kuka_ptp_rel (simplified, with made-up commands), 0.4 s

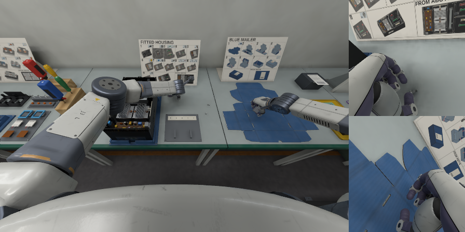R joints 80 72 -109 90 51 -32 32, 569 -493 37, 3 -25 -97, 99 14 0, 9, tips 17 30 107, 18 64 108, 6 44 74, -10 40 66, -21 39 60. L joints 78 1 -111 53 50 -57 114, 709 -17 18, 13 -24 -96, -83 -55 3, 9, tips 18 -30 106, 18 -64 108, 6 -43 74, -10 -40 66, -22 -39 60. Torso joints 675. Base. Head 0 54. Camera 123 -1 611, 58 0 -81, 0 -100 0

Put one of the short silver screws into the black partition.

R: PTP_REL {A1 -0.04, A2 -0.04, A3 -0.05, A4 -0.21, A5 0.20, A6 0.19, A7 -0.17}
R: GRIP(9.3)
L: PTP_REL {A1 -2.79, A2 -1.60, A3 -0.10, A4 -4.12, A5 -1.26, A6 2.02, A7 -0.48}
L: GRIP(8.7)
